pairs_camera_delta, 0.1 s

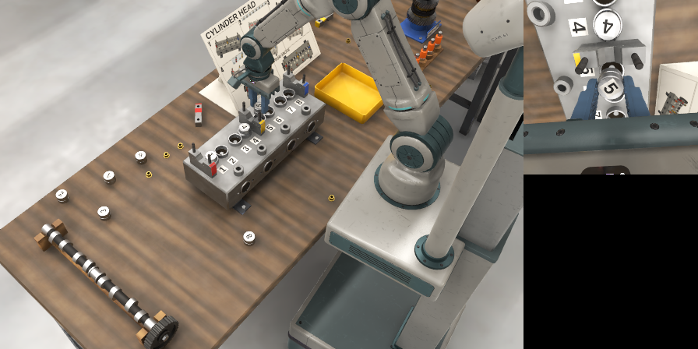R -7 -195 1568, 1 61 79, -76 -51 41, 30. Base. Camera 1312, 0 -61 -80

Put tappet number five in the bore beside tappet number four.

position x=+0 y=+11 z=+13 rotation rx=+0.1 ry=-0.1 rz=+0.1 grip=-11 | base forward=+0 left=+0 turn_left=+0.0
